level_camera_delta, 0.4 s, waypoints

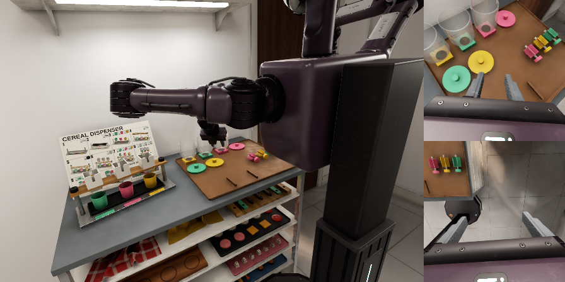R 549 145 1086, 0 100 0, 86 0 52, 110. L -2 388 955, 16 77 62, 97 0 -25, 41. Base. Camera 1355, -3 36 93, 100 8 0

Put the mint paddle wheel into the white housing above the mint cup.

R501501501500500500500 L637526538501465500500 B500500500
